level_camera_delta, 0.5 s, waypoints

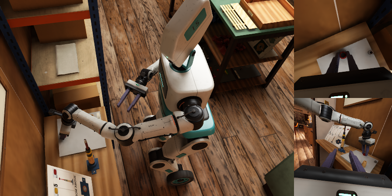R -68 1171 788, -48 10 -87, -88 0 48, 52. L -400 1281 668, -34 94 0, 1 0 100, 29. Base. Camera 1311, 4 81 59, 100 -5 0

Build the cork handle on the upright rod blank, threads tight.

R500500500 L501476499500500500472 B500500500
